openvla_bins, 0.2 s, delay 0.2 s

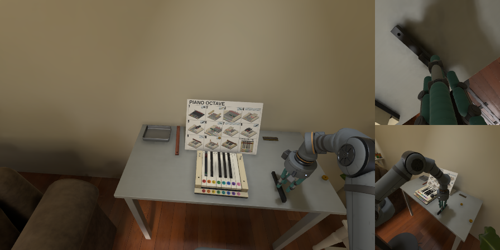R 456 284 804, 0 75 67, 100 2 -3, 32. Base. Camera 799, 0 -75 -67

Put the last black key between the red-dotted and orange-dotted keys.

128 131 131 128 128 128 63 128 128 128
